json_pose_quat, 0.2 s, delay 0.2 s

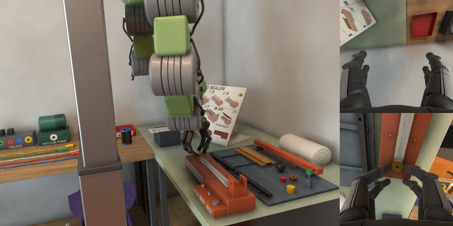R 257 168 72, 0 0 -100, -98 -20 0, 29, tips 18 -23 147, 18 22 146, -18 22 147, -18 -23 146. L 184 770 329, 5 25 -97, -99 12 -2, 126, tips 18 74 147, 18 -74 147, -18 -74 147, -18 74 147. Base. Camera -116 -852 472, 25 94 -22, 96 -27 -6
{"right": {"position": [0.257, 0.168, 0.072], "rotation": [0.000, -0.776, 0.631, -0.001], "gripper": 0.029, "thumb": [0.018, -0.023, 0.147], "index": [0.018, 0.022, 0.146], "middle": [-0.018, 0.022, 0.147], "ring": [-0.018, -0.023, 0.146]}, "left": {"position": [0.184, 0.770, 0.329], "rotation": [0.102, -0.657, 0.743, 0.080], "gripper": 0.126, "thumb": [0.018, 0.074, 0.147], "index": [0.018, -0.074, 0.147], "middle": [-0.018, -0.074, 0.147], "ring": [-0.018, 0.074, 0.147]}, "base": [0.000, 0.000, 0.000]}

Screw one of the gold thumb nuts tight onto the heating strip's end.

{"right": {"position": [0.254, 0.169, 0.072], "rotation": [-0.001, -0.847, 0.531, -0.001], "middle": [-0.018, 0.023, 0.147]}}
